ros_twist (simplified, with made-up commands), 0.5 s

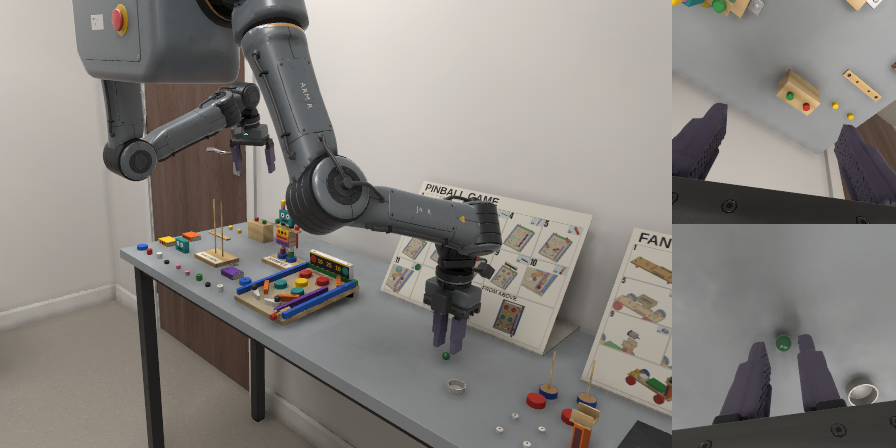R 324 -453 37, 0 0 -100, 0 -100 0, 27. L 434 302 251, 22 7 -97, -43 90 -3, 94. Base. Camera -486 -938 536, 68 67 -28, 71 -71 3

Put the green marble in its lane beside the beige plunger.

right_twist: {linear: {x: -0.001, y: -0.001, z: -0.035}, angular: {x: 0.00, y: 0.01, z: 0.00}}
right_gripper: {position: 0.026}
left_twist: {linear: {x: 0.000, y: 0.000, z: 0.000}, angular: {x: 0.00, y: 0.00, z: 0.00}}
left_gripper: {position: 0.094}
cmd_vel: {linear: {x: 0.000, y: 0.000}, angular: {z: 0.000}}
